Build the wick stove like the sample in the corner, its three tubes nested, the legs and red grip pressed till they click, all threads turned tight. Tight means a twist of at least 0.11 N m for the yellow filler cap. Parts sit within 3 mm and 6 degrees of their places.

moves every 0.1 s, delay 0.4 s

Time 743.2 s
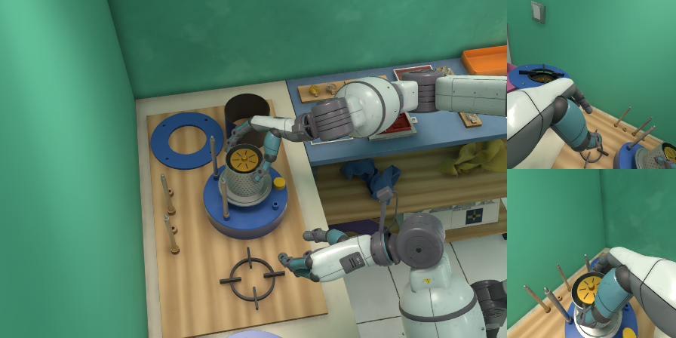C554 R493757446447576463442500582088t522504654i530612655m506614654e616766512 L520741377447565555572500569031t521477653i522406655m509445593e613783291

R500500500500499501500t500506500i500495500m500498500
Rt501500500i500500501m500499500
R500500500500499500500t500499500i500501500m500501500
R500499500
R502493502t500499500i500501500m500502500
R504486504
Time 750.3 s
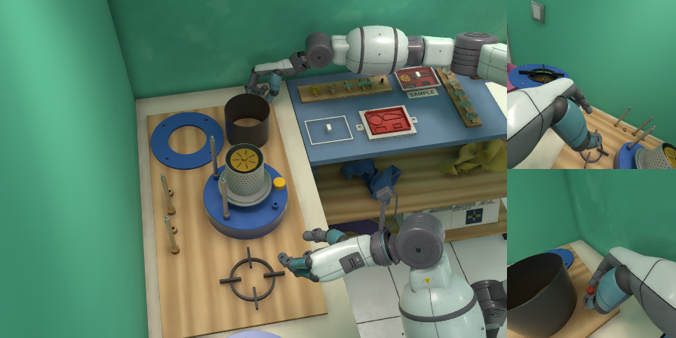C554 R500801536463576447418500557007t522539653i524579655m509554593e656757540 L520741377447565555572500569031t521477653i522406655m509445593e613783291

Rt500507498i501494498m500500498
Rt501515495i502486495m500499496
Rt502520493i503480493
Rm500500496
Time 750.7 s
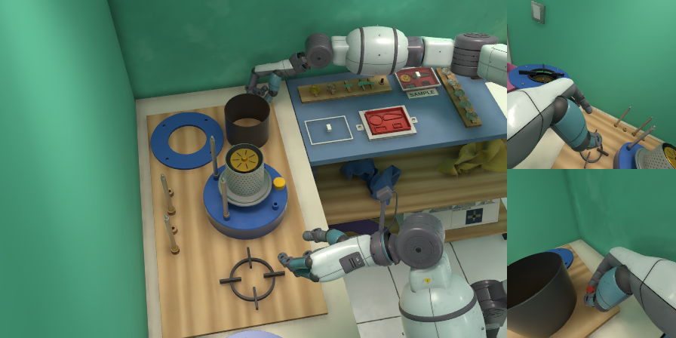C554 R500801536463576447418500557004t522541654i524577655m509554593e656758540 L520741377447565555572500569031t521477653i522406655m509445593e613783291

Rm500500496
Rm500500496
R500499500m500500496
R502492500m500500496
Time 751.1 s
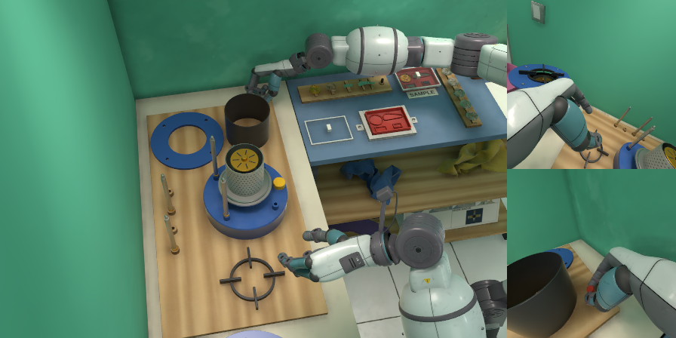C554 R500801536463576447418500557001t521544653i524576654m509554589e656758540 L520741377447565555572500569031t521477653i522406655m509445593e613783291

R505482499500499500500
R512467497500498500500t503518494m500500496
R519456495500498500500e519468520
R524449495500497500500
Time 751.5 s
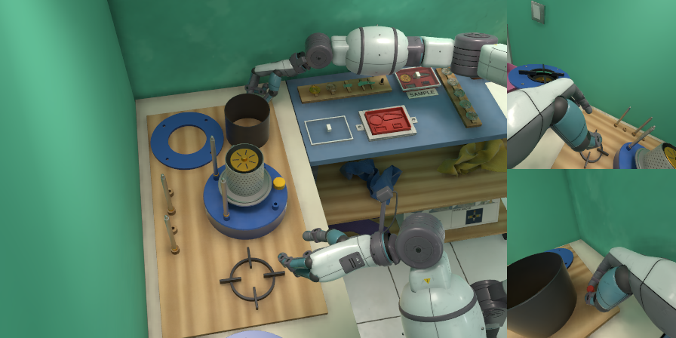C554 R500800536463576447418500557001t521544653i524576654m509554584e657757540 L520741377447565555572500569031t521477653i522406655m509445593e613783291

R524450493499496499500m500501498
R519457486499496499500
R511466477
R501481463500497500500
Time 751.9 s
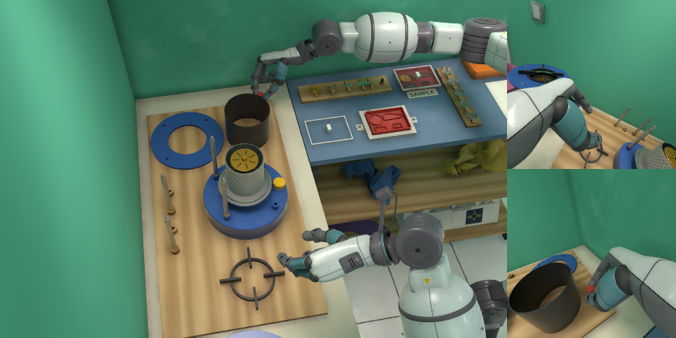C554 R507783534464577446416499554001t521544653i524576654m509554580e664745547 L520741377447565555572500569031t521477653i522406655m509445593e613783291

R492493452499496500500
R486500446499496499500
R484500445500497500500
R483500446500497500500
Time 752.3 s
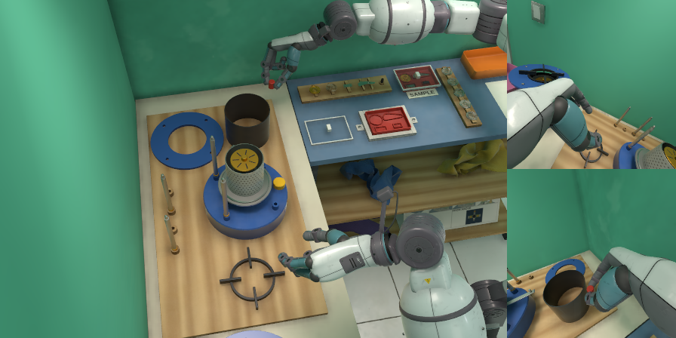C554 R512768521467577445413499550001t521544653i524576654m509555579e668736551 L520741377447565555572500569031t521477653i522406655m509445593e613783291

R481502448500497500500
R472504455500497500500
R463507462499497500500
R459509469499497500500
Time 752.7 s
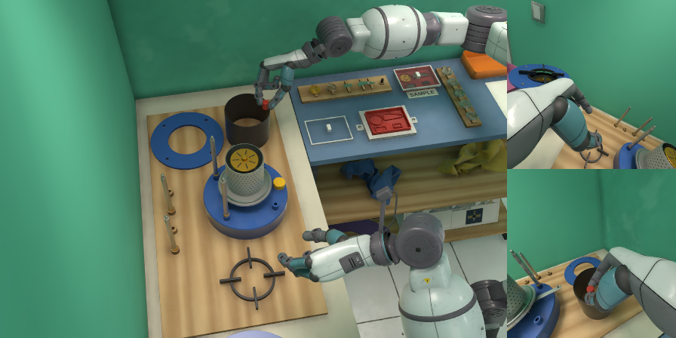C554 R506769501470577443412500547001t521544653i524576654m509555579e657745546 L520741377447565555572500569031t521477653i522406655m509445593e613783291

R463511474500497501500
R477510484
R491509493
R498506499
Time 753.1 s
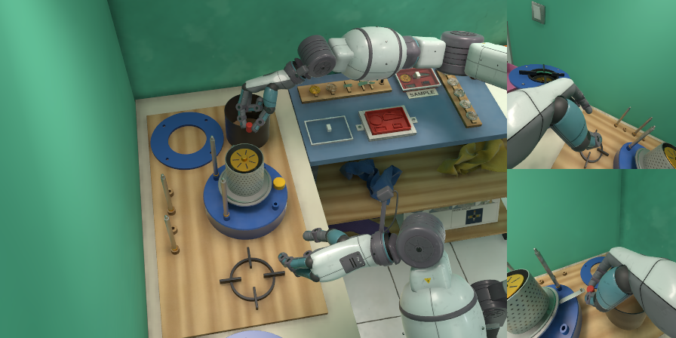C554 R490772483474576441409501542001t521544653i524576654m509555579e640757534 L520741377447565555572500569031t521477653i522406655m509445593e613783291

R500503501
hold
hold
hold
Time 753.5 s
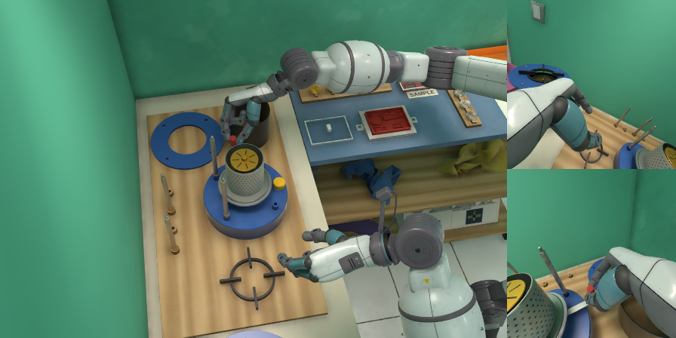C554 R485775480474576441409500541001t521544653i524576654m509555579e633760529 L520741377447565555572500569031t521477653i522406655m509445593e613783291

R501502501
R501504501
R500504501t504518494m500501500
R499503500
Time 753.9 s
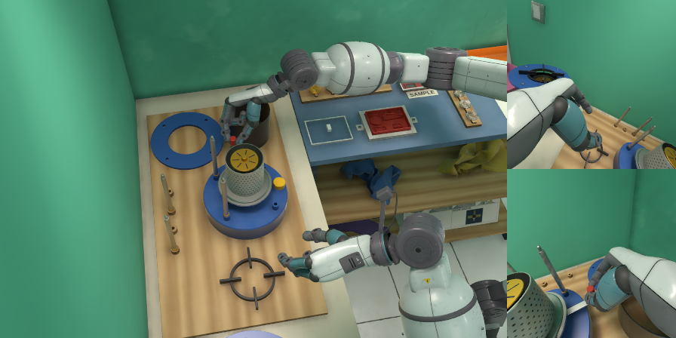C554 R485775480473576441409500541001t521544653i524576654m509555579e634760529 L520741377447565555572500569031t521477653i522406655m509445593e613783291

R500503500
R500503500
R500503500
R500503500
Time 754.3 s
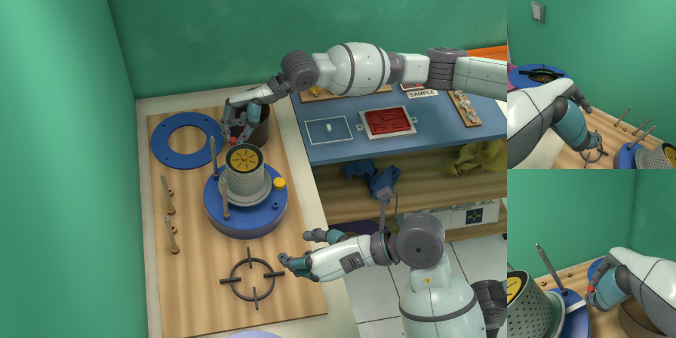C554 R485777480473576441409500541002t522544653i524576654m509556579e634761529 L520741377447565555572500569031t521477653i522406655m509445593e613783291

R500504500
R500503500
hold
hold
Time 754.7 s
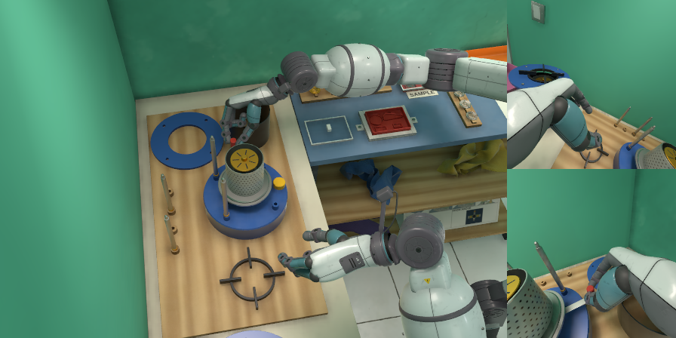C554 R486778480473576441409500541002t522544653i524576654m509556579e634761528 L520741377447565555572500569031t521477653i522406655m509445593e613783291

R500500500
hold
Rt503523492i504478492
R500503500t505532486i506469486
R500506500t505533485i506467485
R500508500t505534485
